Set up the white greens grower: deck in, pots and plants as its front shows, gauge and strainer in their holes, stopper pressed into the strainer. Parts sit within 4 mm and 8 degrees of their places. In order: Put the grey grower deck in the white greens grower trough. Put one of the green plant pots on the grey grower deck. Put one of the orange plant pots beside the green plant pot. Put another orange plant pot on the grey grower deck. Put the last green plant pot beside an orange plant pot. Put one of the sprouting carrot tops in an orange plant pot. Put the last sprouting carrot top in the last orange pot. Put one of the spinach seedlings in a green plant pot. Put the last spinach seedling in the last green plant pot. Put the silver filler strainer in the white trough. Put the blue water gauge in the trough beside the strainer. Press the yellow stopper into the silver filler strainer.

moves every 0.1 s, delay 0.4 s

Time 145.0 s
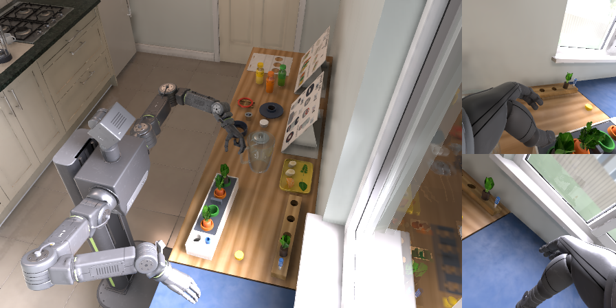C546 R457799387500600500595500469081t513490603i518589604m503590605r489590602l476588586e356752386 L504805549477568430405500531046t513490604i520431605m505431605r492466556l482467550e430784627

B483517426
B484515431
B485514439
B488511450
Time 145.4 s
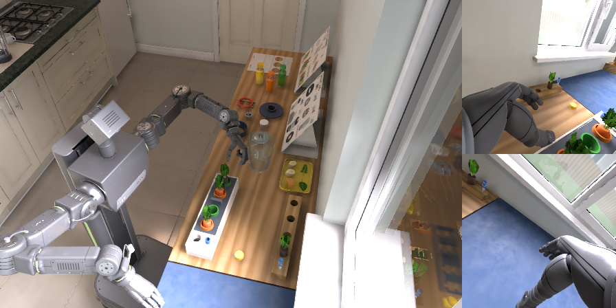C546 R426799381500600500587500451081t513490603i518589604m503590605r489590602l476588586e327752401 L505805531464568436413500549046t513490604i520431605m505431605r492466556l482467550e449784622

B491508462
B495505477
hold
hold
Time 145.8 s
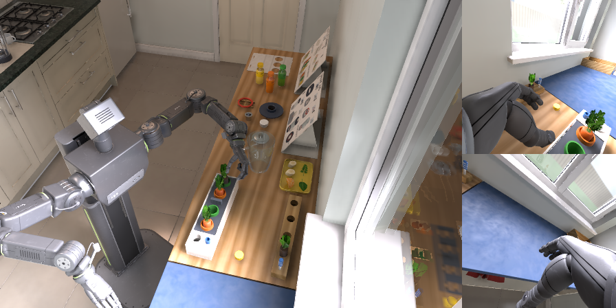C546 R397799382500600500576500435081t513490603i518589604m503590605r489590602l476588586e304752418 L503805514452568444424500565046t513490604i520431605m505431605r492466556l482467550e465784614

hold
hold
hold
hold
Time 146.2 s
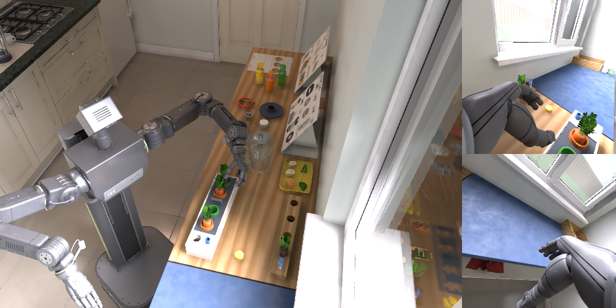C546 R388799383500600500572500430081t513490603i518589604m503590605r489590602l476588586e300752423 L502805508449568447428500569046t513490604i520431605m505431605r492466556l482467550e468784611

hold
hold
L507504494500498500500
L515508488500496500500
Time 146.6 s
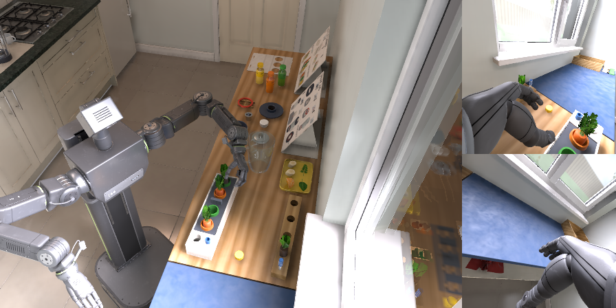C546 R388799383500600500572500431081t513490603i518589604m503590605r489590602l476588586e300752423 L501805508449568447428500569046t513490604i520431605m505431605r492466556l482467550e468784611

L527515478501492500500
L537520470501489499500
L544524464501487499500
L547526461501486499500
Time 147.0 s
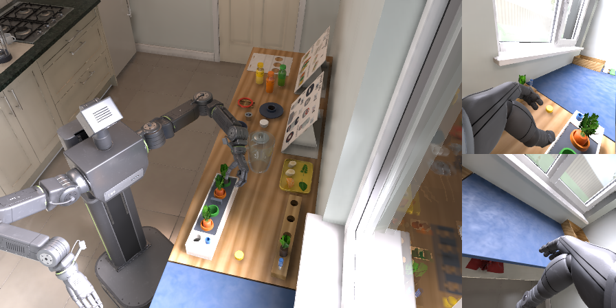C546 R388799383500600500572500431081t513490603i518589604m503590605r489590602l476588586e300752423 L503806507450568446427500568046t513490604i520431605m505431605r492466556l482467550e469784610

L548527460501486499500
L548528459500485498500
Re501499500 L548528459500485498500e526500450
L549528459500485499500
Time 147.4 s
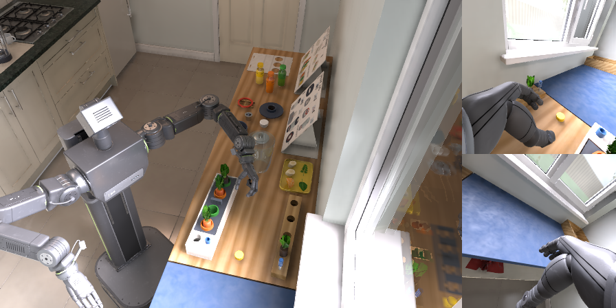C546 R389799383500600500572500431081t513490603i518589604m503590605r489590602l476588586e300752423 L517813496457569442419499559046t513490604i520431605m505431605r492466556l482467550e478783600

L549527460501485499500
L549526460501485499500
L548526461501486498500
L545524463501486498500
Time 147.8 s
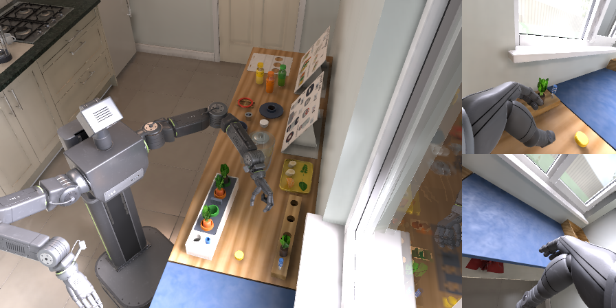C546 R389799383500600500572500431081t513490603i518589604m503590605r489590602l476588586e300752423 L533822483467569436411499546046t513490604i520431605m505431605r492466556l482467550e487783585

L537520469501488498500
L528515477500491499500
L517509487500494499500
hold
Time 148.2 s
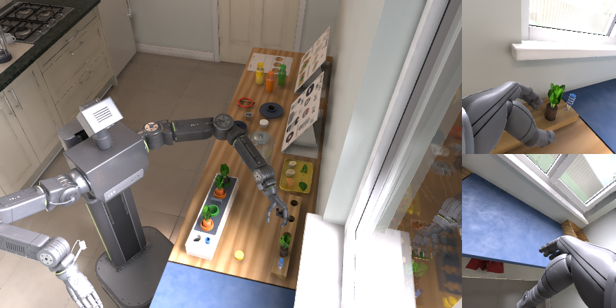C546 R389799383500600500572500431081t513490603i518589604m503590605r489590602l476588586e300752423 L549831470477570433405499532046t513490604i520431605m505431605r492466556l482467550e492786566

hold
hold
hold
hold
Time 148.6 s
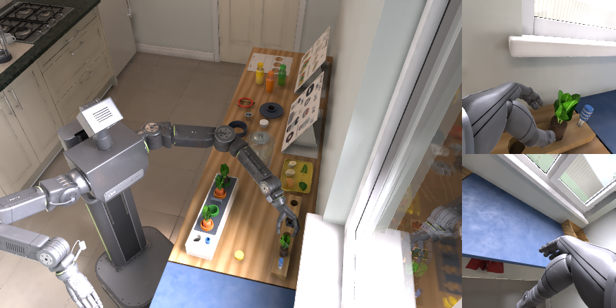C546 R389799383500600500572500431081t513490603i518589604m503590605r489590602l476588586e300752423 L557835464482571431403500525046t513490604i520431605m505431605r492466556l482467550e493789555

hold
hold
L498498500
hold
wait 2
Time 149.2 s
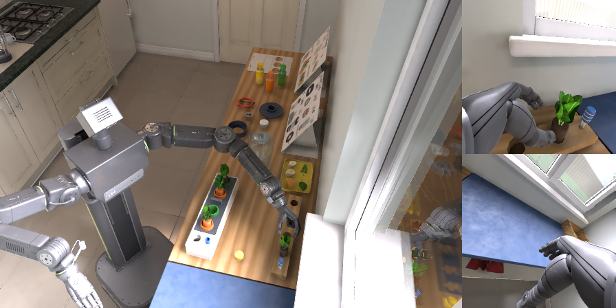C546 R389799383500600500572500431081t513490603i518589604m503590605r489590602l476588586e300752423 L557835464483571431403500524046t513490604i520431605m505431605r492466556l482467550e493789555

L497506495t500498500i500503500m500503500
L495512489t500495500i500502500m500502500
L494519483t500498500i500502500m500502500e498508479
L493521480t500496500i500502500m500502500
L494521480t500501500i500501500m500501500
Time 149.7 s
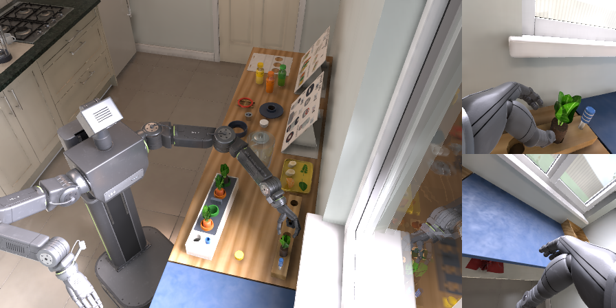C546 R388799383500600500572500431081t513490603i518589604m503590605r489590602l476588586e300752423 L557835463483571431403500524046t513490604i520431605m505431605r492466556l482467550e493789554

L494518482t500498500i500502500m500503500
L495513488t500496500i500505500m500505500
L497507493m500505500
Lt499496500i500505500m500505500
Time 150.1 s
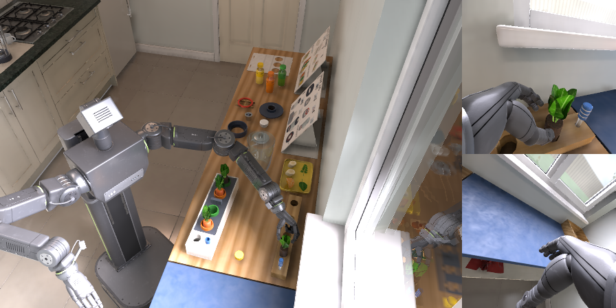C546 R389799383500600500572500431081t513490603i518589604m503590605r489590602l476588586e300752423 L556841458483571431403500524039t513486604i520434605m505434605r492466556l482467550e492792548

L498500499t499496500i500505500m500505500
Lt499500500i500501500m500501500
Lt500495499i500501499m500502499
L499500501t501490498i500503499m500503498r500500498l500500498
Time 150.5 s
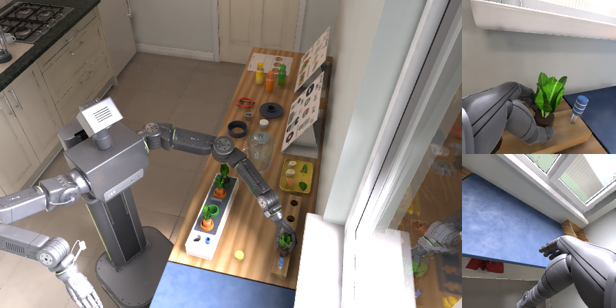C546 R388799383500600500572500431081t513490603i518589604m503590605r489590602l476588586e300752423 L554846454483571431403500524031t513483604i520439605m505440605r492466556l482467550e492794544

Lt501487497i499505499m500505498
Lr500500497l501500498
Li499506499m499506499l501500498
L499493501r500500498
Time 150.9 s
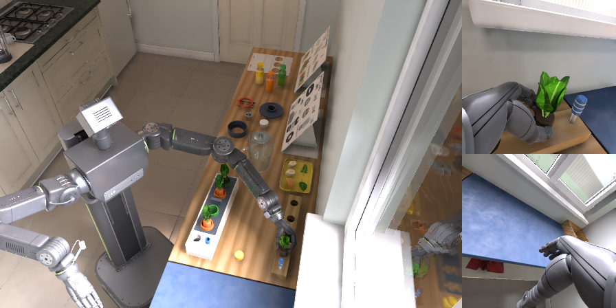C546 R388799383500600500572500431081t513490603i518589604m503590605r489590602l476588586e300752423 L554846453483571431403500524029t513483604i520440605m506441605r492466555l482467550e491794544

L499483501i500506499r500500498l500500498
L498468501r499500498l500500498
L497453502500501500500
L490447506500505500500t500489498m500506498r500500498l500500498
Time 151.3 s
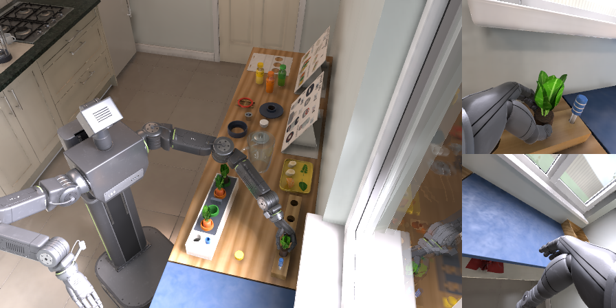C546 R388799383500600500572500431081t513490603i518589604m503590605r489590602l476588586e300752423 L554846453483571431403500524026t513480604i520441605m505442605r492466552l483467547e492794544

L478450514500512500500e504476531
L467459522500518500500
L459468527500522500500t501490498i499506499r500499499l500499499
L456475530500525500500
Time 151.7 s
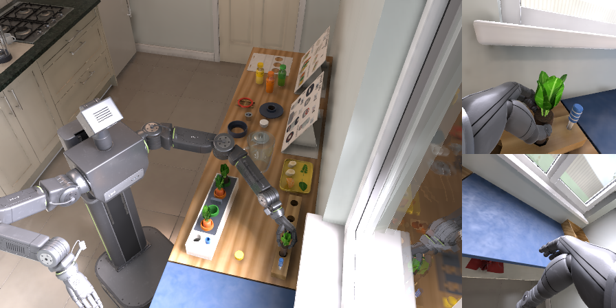C546 R389799383500600500572500431081t513490603i518589604m503590605r489590602l476588586e300752423 L554836453483571431403500524025t513480604i520442605m505443605r492466550l482467545e493787547

L454480530500526500500
L453485530500526500500i500505499r499499499l500499499
L452488530500526501500
L451492531500526501500
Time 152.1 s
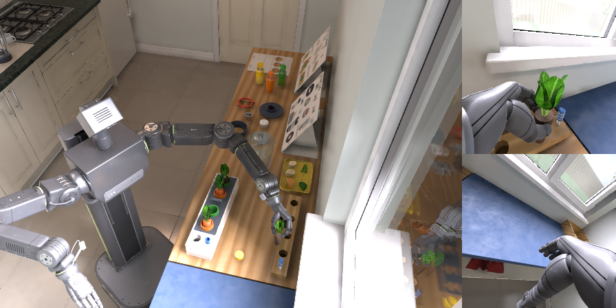C546 R388799383500600500572500431081t513490603i518589604m503590605r489590602l476588586e300753423 L544823460471571436409500541023t513479604i520443605m505443605r492466549l482467544e493783561

L451495531500527501500e492503529
L451498531499527501500
L451500531500527501500
L451502531500526501500
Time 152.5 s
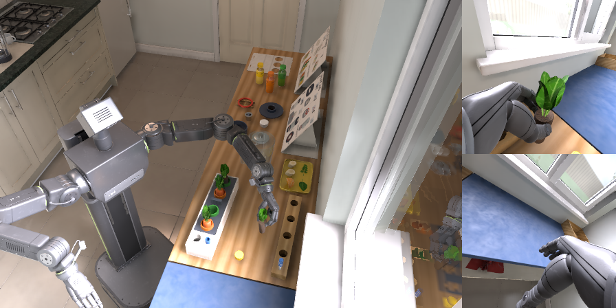C546 R389799383500600500572500431081t513490603i518589604m503590605r489590602l476588586e300752423 L528818469455571447424500565023t513479604i520443605m505443605r491465548l482465543e491785573

L451503531500526500500
L451505531500526500500
L450506531500526501500
L451507530500526501500
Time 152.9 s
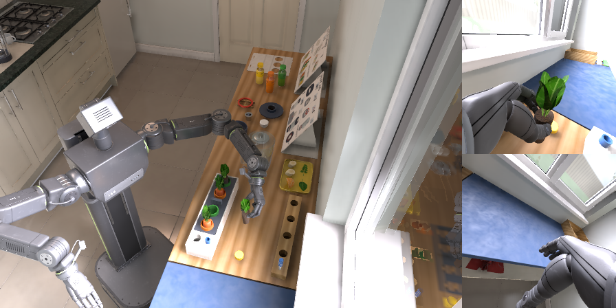C546 R389799383500600500572500431081t513490603i518589604m503590605r489590602l476588586e300752423 L512817480441571462446500584023t513479604i520443605m505444605r491465547l482465543e488786582

L453508529500525501500
L459509525500522501500
L467507520500518501500
L477505514500512501500
